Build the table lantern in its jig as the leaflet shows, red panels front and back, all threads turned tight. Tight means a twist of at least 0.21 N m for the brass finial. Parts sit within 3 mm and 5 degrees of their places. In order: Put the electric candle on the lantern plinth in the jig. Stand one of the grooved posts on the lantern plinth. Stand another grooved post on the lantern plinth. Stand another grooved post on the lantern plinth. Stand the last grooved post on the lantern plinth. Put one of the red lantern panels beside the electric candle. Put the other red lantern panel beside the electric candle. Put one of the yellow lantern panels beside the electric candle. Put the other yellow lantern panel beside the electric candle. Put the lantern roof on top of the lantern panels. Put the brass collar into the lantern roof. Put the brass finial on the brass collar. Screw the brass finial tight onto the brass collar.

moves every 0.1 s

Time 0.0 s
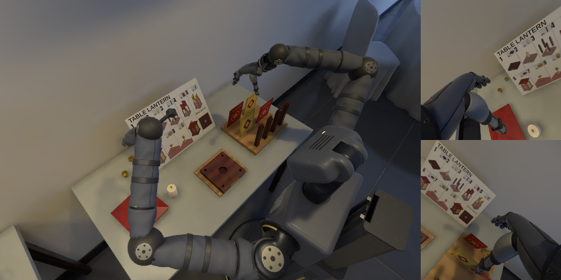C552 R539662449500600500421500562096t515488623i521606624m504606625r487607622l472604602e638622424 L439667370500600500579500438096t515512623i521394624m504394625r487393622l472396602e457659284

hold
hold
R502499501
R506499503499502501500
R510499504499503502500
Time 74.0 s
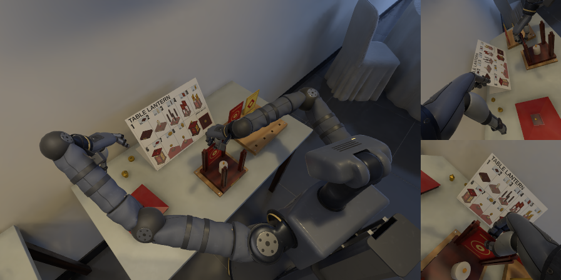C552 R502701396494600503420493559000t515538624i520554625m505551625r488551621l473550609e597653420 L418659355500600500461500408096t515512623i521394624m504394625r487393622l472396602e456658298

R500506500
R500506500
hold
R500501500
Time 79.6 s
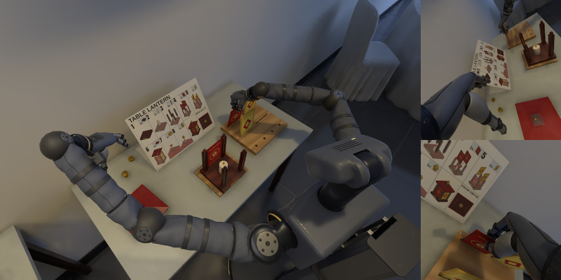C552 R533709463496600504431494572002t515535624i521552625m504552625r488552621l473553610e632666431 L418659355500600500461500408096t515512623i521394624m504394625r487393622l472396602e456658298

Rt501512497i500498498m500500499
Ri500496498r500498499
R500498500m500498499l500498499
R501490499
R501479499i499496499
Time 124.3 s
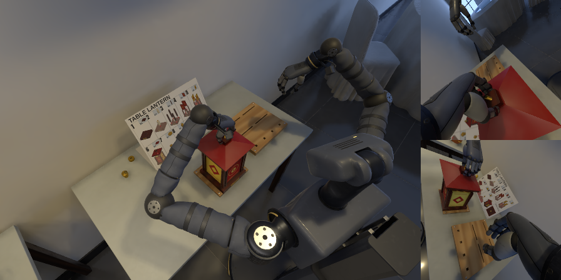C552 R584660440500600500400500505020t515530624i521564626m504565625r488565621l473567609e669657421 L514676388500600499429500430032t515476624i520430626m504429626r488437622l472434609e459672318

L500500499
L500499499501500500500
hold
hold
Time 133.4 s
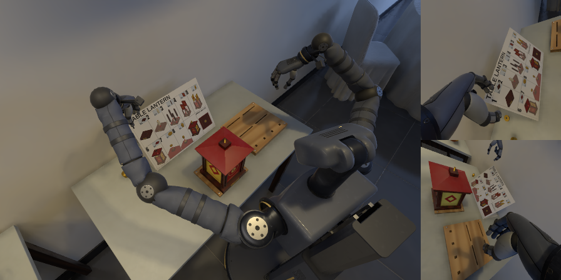C552 R578660448500600500400500505020t515530624i521564626m504565625r488565621l473567609e664657430 L420665405501600500501500400051t515486624i523420626m506420626r490460566l478461560e455658326

L452525505500486501500
L456530505500486501500
L462538505500486501500
L469544505500487502500
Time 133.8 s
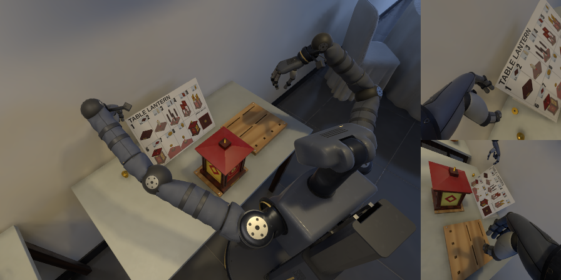C552 R578660448500600500400500505020t515530624i521564626m504565625r488565621l473567609e664657430 L402680407501600500522499402051t515486624i523420626m506420626r490460566l478461560e457658333

L478549504500489502500
L485552502501491501500e490531486
L492554501501492500500e490533481
L498555500500492500500e492533479
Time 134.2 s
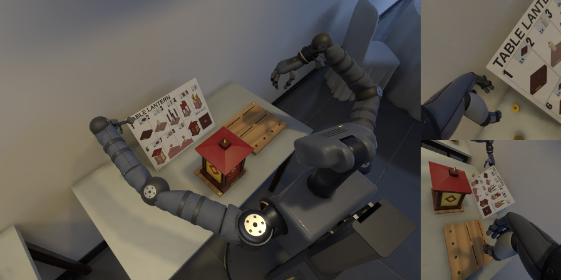C552 R578660448500600500400500505020t515530624i521564626m504565625r488565621l473567609e664657430 L396702408501600500535500406051t515486624i523420626m506420626r490460566l478461560e454670329

L500555501500492501500
L500554501500492500500
L500551500501493500500
L501548500501493500500
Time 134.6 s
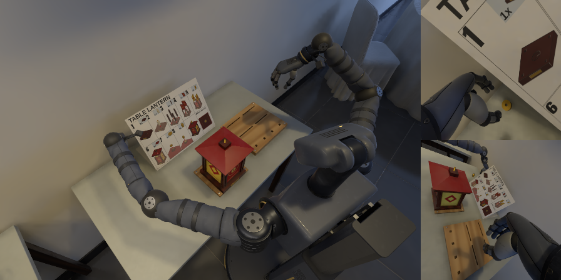C552 R578660448500600500400500505020t515530624i521564626m504565625r488565621l473567609e664657430 L396723408500600500544500410051t515486624i523420626m506420626r490460566l478461560e453683323

L501536499500495500500
L500522500500497500500
L500509500
L500502500
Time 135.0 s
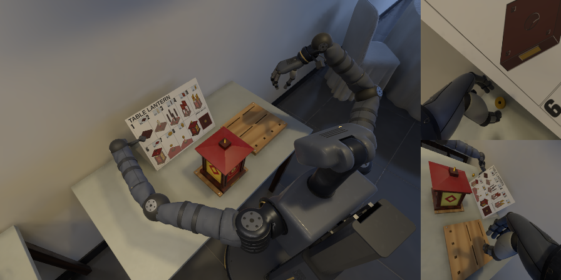C552 R578660448500600500400500505020t515530624i521564626m504565625r488565621l473567609e664657430 L396734408500600500549500413051t515486624i523420626m506420626r490460566l478461560e453688322

L500500500
hold
L500501500t500496500i500504500m500504500
L500505499i500502500m500502499
L500510499500500501500t500491500i500504500m500504499r500500498l501500498
L500515499t500499500i500501500m500501500r501500500l501500500
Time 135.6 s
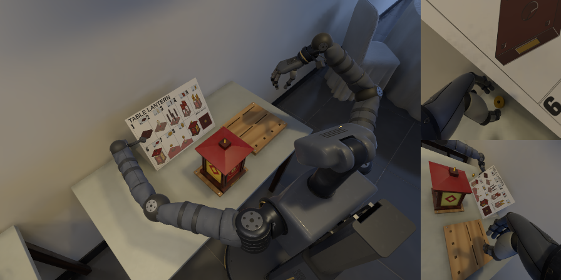C552 R578660448500600500400500505020t515530624i521564626m504565625r488565621l473567609e664657430 L396736408500600500549500413045t515483624i523422626m506423625r490460566l478461560e453689322

L500517500t500495500i500504500m500504500r500500499l500500499
L500515500i500505500m500504500r500500501l500500501
L500510500i500505500m500504500
L500504500t500497500i500505500m500504500
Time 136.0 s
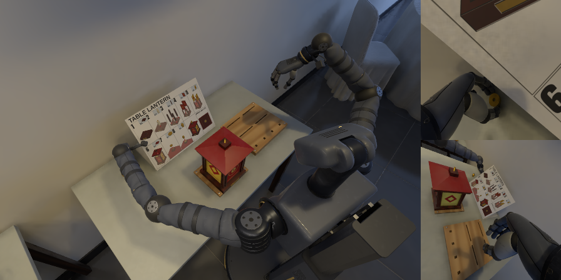C552 R578660448500600500400500505020t515530624i521564626m504565625r488565621l473567609e664657430 L396742408500600500549500413035t515478624i523427626m506427625r490460566l479461559e454692322

Lt500497500i500506500m500504500
Lt500496500i500506500m500504500
Li500506500m500504500
Lt500495500i500506500m500504500
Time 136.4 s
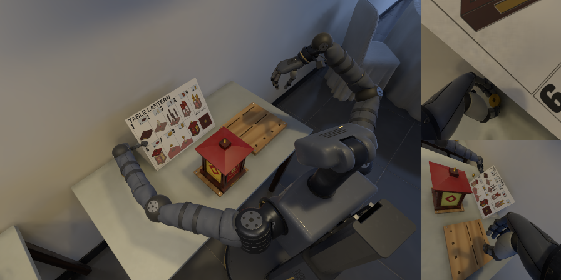C552 R578660448500600500400500505020t515530624i521564626m504565625r488565621l473567609e664657430 L396742408500600500549501413027t515476624i523434626m506433625r490460566l479461560e454692322

Lt499500500i500501499m500504500
Lm500504500
Lm500504500
L500503500t500498500i500501500m501500500
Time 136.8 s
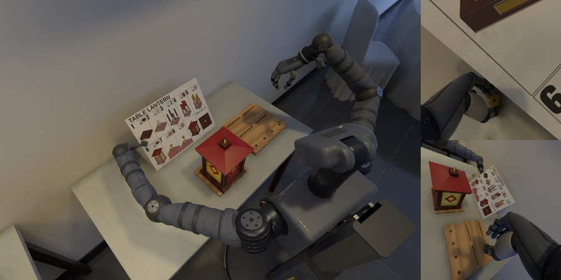C552 R578660448500600500400500505020t515530624i521564626m504565625r488565621l473567609e664657430 L396742408500600500549501413025t515476624i524434625m506437625r490460566l479461560e454692322

Lt501492499i500504500m500501499r500500499l500500499
Lt501486497i499506499m500504498r500500497l501500497
Lt502484496i499507498m500506497
L500501500i499507498m500506498r500500497l501499497
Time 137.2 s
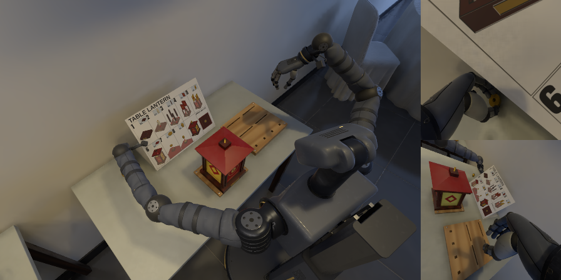C552 R578660448500600500400500505020t515530624i521564626m504565625r488565621l473567609e664657430 L396742408500600500549500413023t515474624i524435625m506437625r490460564l479461557e454692322

L500492500t502485496i499508498m500506498r500500497
L500479500r500500497l500500498e496488497
L500462500500501500500m499507498r500500497l500500498
L500451499
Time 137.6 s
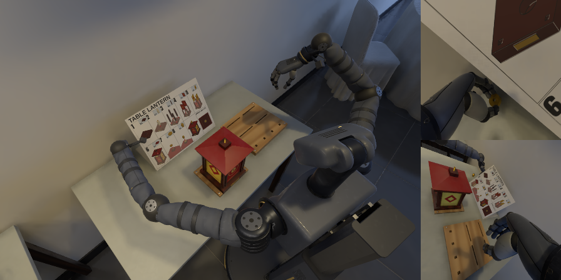C552 R578660448500600500400500505020t515530624i521564626m504565625r488565621l473567609e664657430 L396734408500600500549500413022t515473624i524435626m506437625r490460560l479460554e453688321

L500446499500501500500r500499497l500499498
L500446500500502500500
L500446500
L501446500500502500500r499499499l500499499
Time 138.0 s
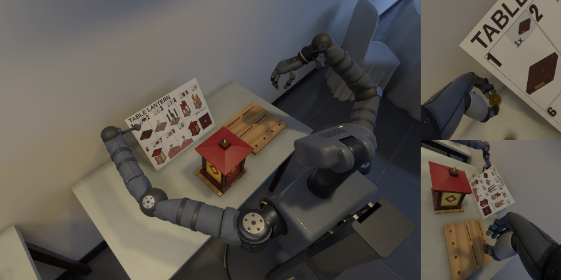C552 R578660448500600500400500505020t515530624i521564626m504565625r488565621l473567609e664657430 L396710408500600500547500412022t515473624i524435626m506438625r490459558l479459552e452678323

L505447498
L510448496500502500500e501475499
L517452491i499509497r500499499l500500499e497478491
L525457486500502500500e495485480
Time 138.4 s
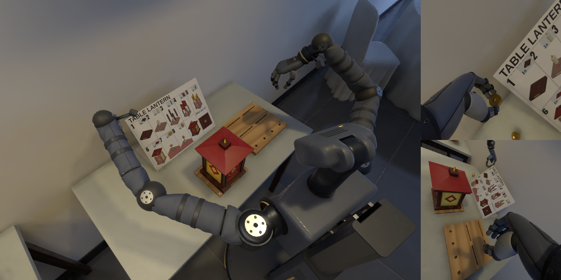C552 R578660449500600500400500505020t515530624i521564626m504565625r488565621l473567609e664657430 L400688406499600501545501410022t515473624i524435626m506438625r490458557l478458551e452668322

L533466481499503500500
L539474478500503499500
L544483477500503499500
L546490476500503499500
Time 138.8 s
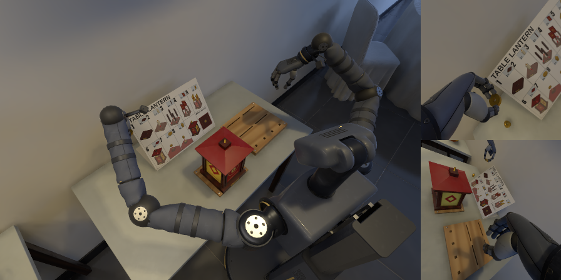C552 R578660448500600500400500505020t515530624i521564626m504565625r488565621l473567609e664657430 L417676397499600500541501409022t515473624i524435625m506438625r490458556l478459551e449667309

L548494476500503499500
L549496477499503499500
L550497480
L550496483500502499500e501497480
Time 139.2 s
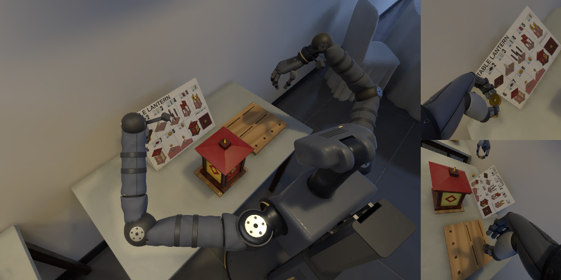C552 R578660448500600500400500505020t515530624i521564626m504565625r488565621l473567609e664657430 L438674387499600500538501407022t515473624i524435625m506438625r490458556l478459551e449669297

L552496486500503499500e501495487
L553496489499503499500
L553496493499503499500
L554496497500503499500
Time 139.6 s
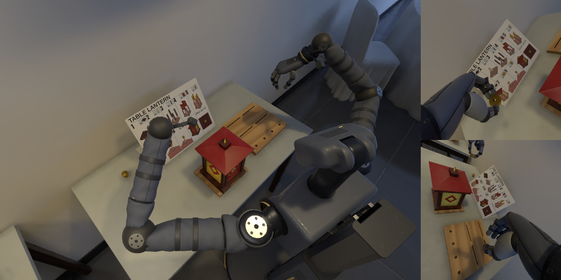C552 R578660448500600500400500505020t515530624i521564626m504565625r488565621l473567609e664657430 L460672382499600500534500406022t515473624i524435625m506438625r490458556l478459551e449667294

L554495501500503499500
L554495503500503499500
L553496505500503499500
L553496507
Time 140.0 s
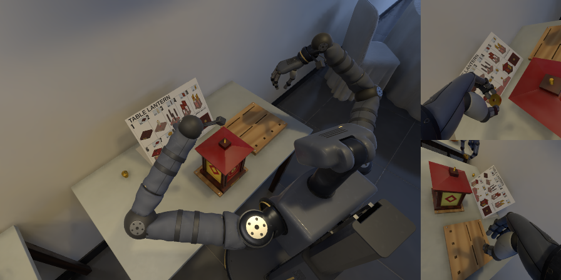C552 R578660448500600500400500505020t515530624i521564626m504565625r488565621l473567609e664657430 L481670382499600501530501405022t515473624i524435625m506438625r490458556l478459551e449664304

L553496508499503499500e507483537
L552496509499503500500e509481537
L550497508500503500500
L545499507
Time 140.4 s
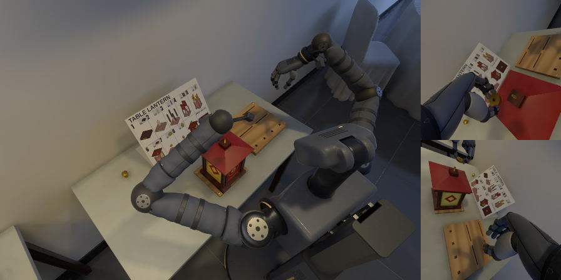C552 R578660448500600500400500505020t515530624i521564626m504565625r488565621l473567609e664657430 L506669386499600500526500404022t515473624i524435625m506438625r490458556l478459551e453656320

L530503504500501499500
L514507502
hold
L500502499
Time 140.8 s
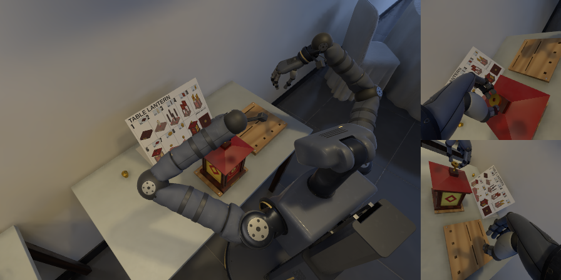C552 R578660448500600500400500505020t515530624i521564626m504565625r488565621l473567609e664657430 L515670387500600500525500403022t515473624i524435625m506438625r490458556l478459551e456654327

hold
hold
hold
L498501500
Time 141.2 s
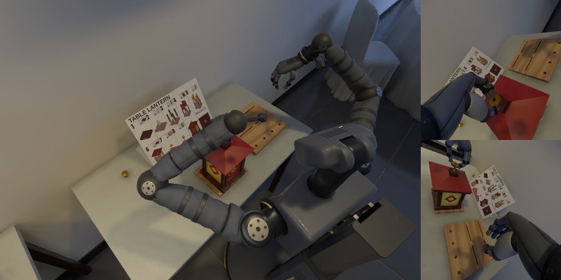C552 R578660448500600500400500505020t515530624i521564626m504565625r488565621l473567609e664657430 L515671387500600500525500403022t515473624i524435625m506438625r490458556l478459551e456654326

L498503500499500501500
L499505500
L500505500
L500505500
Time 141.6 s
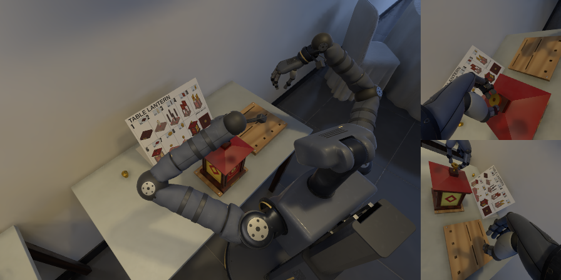C552 R578660448500600500400500505020t515530624i521564626m504565625r488565621l473567609e664657430 L514672387499600499525499403022t515473624i524435625m506438625r490458556l478459551e456655326

L500505500
L500506500
L500499500
hold
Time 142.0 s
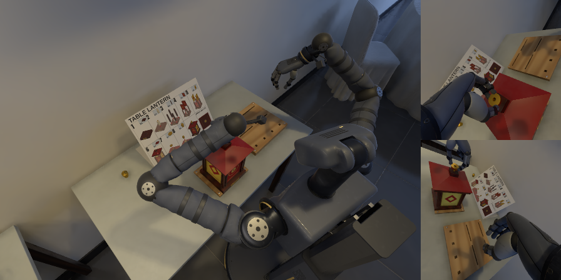C552 R578660448500600500400500505020t515530624i521564626m504565625r488565621l473567609e664657430 L514673387499600499525499403021t515473624i525435625m506438625r490458556l478459551e455656326

hold
hold
hold
hold
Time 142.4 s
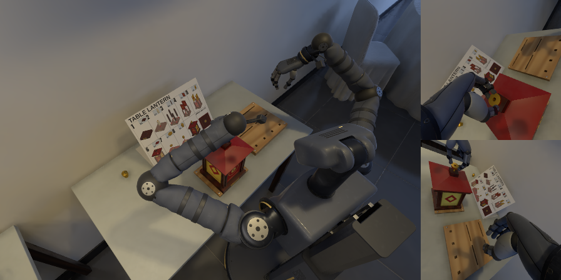C552 R578660448500600500400500505020t515530624i521564626m504565625r488565621l473567609e664657430 L514673387499600499525499403021t515473624i525435625m506438625r490458556l478459551e456655327

L499496500
L500493500t502486497i497510498r500499499e500491495
L500492499e501487493
L500493499e501489494
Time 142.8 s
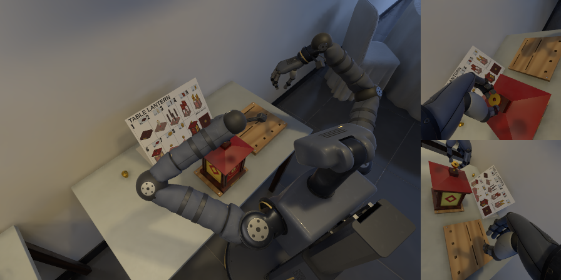C552 R578660448500600500400500505020t515530624i521564626m504565625r488565621l473567609e664657430 L514671387499600499525500403022t515474624i523435626m505439625r490457556l478459551e456652325

L500496500
hold
hold
hold
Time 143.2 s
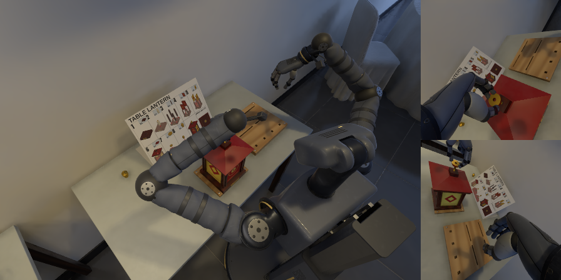C552 R578660448500600500400500505020t515530624i521564626m504565625r488565621l473567609e664657430 L514670387499600499525499403022t516474624i523435626m505439625r490457556l478459551e456651324

hold
L500502499501500500500
L499504499
L499505500
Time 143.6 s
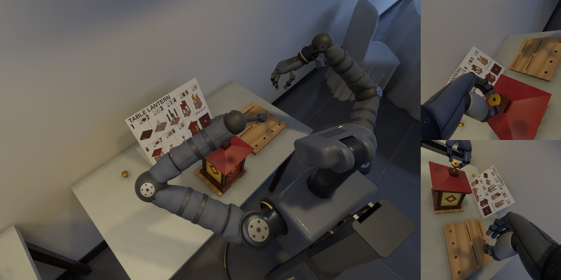C552 R578660448500600500400500505020t515530624i521564626m504565625r488565621l473567609e664657430 L514671387499600500525500403022t516474624i523435626m505439625r490457556l478459551e456652324

L500505500501500500500
L500504500t500485496m501504498
L500504500
L500505499
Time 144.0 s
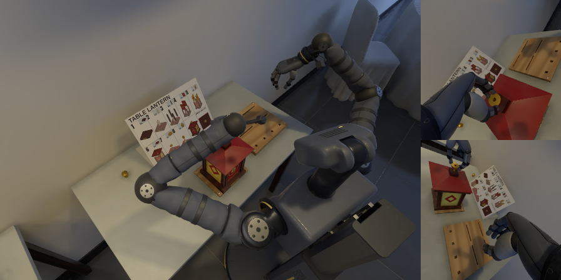C552 R578660448500600500400500505020t515530624i521564626m504565625r488565621l473567609e664657430 L514673387499600501525501403022t515474624i523435626m506438625r490457556l478459551e455653323

L500505499
L500505500
L500505500
L500505500
